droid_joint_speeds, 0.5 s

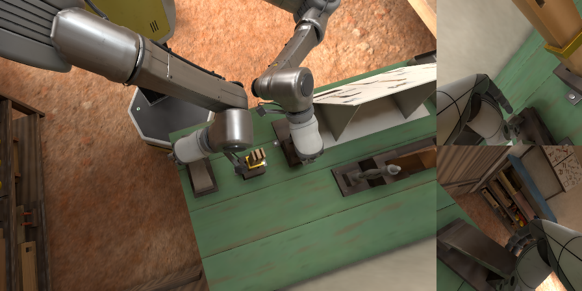R joints 128 14 -127 92 148 -83 158, 517 -37 76, -29 6 -95, -21 -98 1, 55, tips 13 15 134, 25 86 135, 7 86 136, -11 44 71. L joints 53 56 -52 117 35 -80 48, 687 240 66, 15 23 -96, -96 26 -9, 11, tips 15 -31 134, 17 -70 135, 7 -47 81, -11 -43 72. Torso joints 545. Base. Camera 702 -28 692, -25 11 -96, 52 85 -4

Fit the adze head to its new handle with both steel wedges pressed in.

[0.00, 0.00, 0.00, 0.00, 0.00, 0.00, 0.00, 0.64, 0.003, 0.014, 0.000, 0.000, -0.017, 0.000, 0.000, -0.021, 0.000, 0.000, 0.000, 0.000, 0.00, 0.00, 0.00, 0.00, 0.00, 0.00, 0.00, 0.99, 0.002, -0.011, 0.000, 0.000, 0.019, 0.000, 0.000, 0.000, 0.000, 0.000, 0.000, 0.000, 0.000, 0.000, 0.000, 0.000]
